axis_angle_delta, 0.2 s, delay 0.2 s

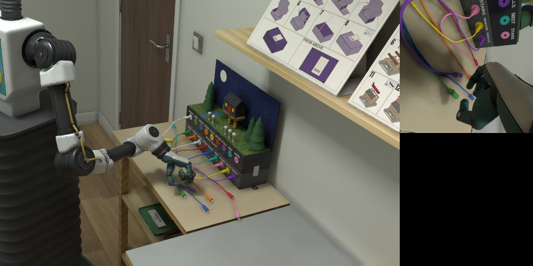R 295 -497 36, -30 -50 -81, 85 -52 0, 11, tips 17 28 106, 18 66 108, 6 43 74, -10 40 66, -21 39 60. Base. Camera -914 -1390 1067, 72 50 -47, 60 -79 8

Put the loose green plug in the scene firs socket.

position: 0.1 -0.2 -0.4; rotation: 0.09 -0.04 0.99 1.0; gripper: 1.1; thumb: 0.0 0.1 0.0; index: 0.0 -0.1 0.0; middle: -0.1 0.0 0.0; ring: 0.0 0.0 0.0; little: 0.0 0.0 0.0
base: 0.0 0.0 0.0
